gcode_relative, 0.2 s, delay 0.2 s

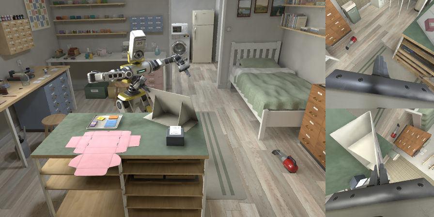R 438 -201 1051, 56 48 -68, -14 86 49, 3. L 429 321 1055, 71 0 -71, -24 -94 -24, 0. Base. Camera 1763 -1339 1704, -65 63 -42, 71 71 -3

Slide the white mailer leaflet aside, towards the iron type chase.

T1 G91 G1 X5.9 Y25.3 Z0.4 A0.2 B0.1 C-4.5 S3.4
